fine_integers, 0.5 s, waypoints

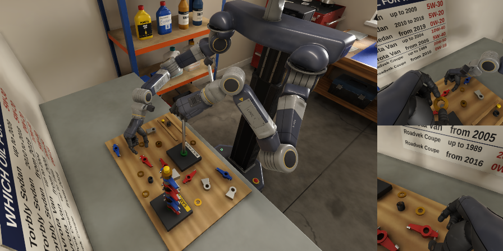R 613 -112 75, -4 47 -88, 100 10 0, 25, tips 15 19 124, 15 74 126, 7 44 74, -10 40 66, -21 39 60. L 461 8 304, -12 -45 -88, -97 26 0, 13, tips 18 -27 107, 18 -65 108, 6 -44 67, -10 -41 60, -21 -41 54. Base. Camera 792 462 808, -43 -55 -72, -79 61 1
61282,-11213,7475,-18422,-20310,-4623,2469,1509,1928,12407,1525,7423,12577,651,4372,7381,-1016,4043,6602,-2122,3908,5952,46068,798,30398,16599,-21594,4157,1261,1758,-2659,10697,1776,-6485,10814,625,-4356,6674,-1014,-4148,5962,-2135,-4058,5419,0,0,0

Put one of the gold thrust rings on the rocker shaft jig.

61274,-11180,7473,-18424,-20313,-4616,2452,1504,1955,12404,1526,7414,12527,650,4376,7373,-1019,4042,6597,-2090,3891,5924,45956,695,27266,16595,-21597,4156,905,1773,-2871,10525,1841,-6077,10635,625,-4384,6665,-1031,-4173,5930,-2096,-4075,5378,-5,6,-1
